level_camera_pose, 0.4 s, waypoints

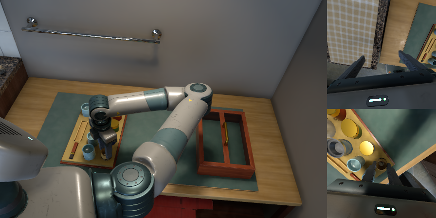R -163 950 635, 0 100 0, 62 0 -79, 40. L -678 735 720, 0 100 0, 96 0 27, 128. Base. Camera 1015, 6 73 68, 100 -8 0
R459737409500600500562500421040 L331684430500600500596500527128 B500500500

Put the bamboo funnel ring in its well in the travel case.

R460738409500600500562500421030
